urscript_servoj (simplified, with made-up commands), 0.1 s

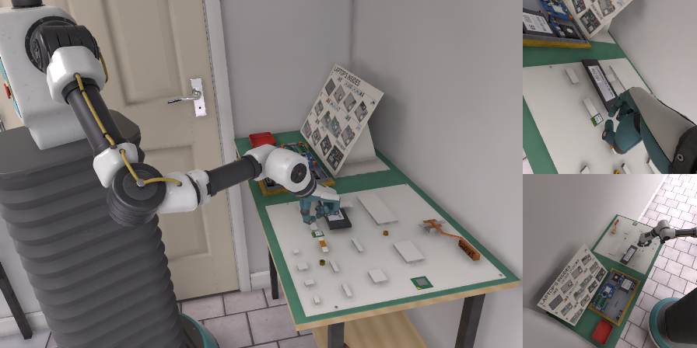R joints -6 47 96 46 -51 0, 427 -459 48, 0 1 -100, 100 8 0, 0, tips 18 36 107, 19 57 107, 6 43 74, -10 40 66, -21 39 59. Torso joints 436. Base. Camera -158 -1114 642, 49 74 -46, 81 -58 -7
servoj([-0.1063, 0.8116, 1.6827, 0.8098, -0.8924, -0.0045])
rq_move(255)
set_thumb([0.018, 0.036, 0.107])
set_index([0.019, 0.057, 0.107])
set_middle([0.006, 0.043, 0.074])
set_ring([-0.010, 0.040, 0.066])
set_little([-0.021, 0.039, 0.059])
set_torso([0.436])
set_base([0.000, 0.000, 0.0000])

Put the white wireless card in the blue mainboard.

servoj([-0.1006, 0.7030, 1.7187, 0.4737, -0.9696, 0.3781])
rq_move(253)
set_thumb([0.017, 0.036, 0.107])
set_little([-0.021, 0.039, 0.060])
set_base([0.000, 0.000, -0.0002])
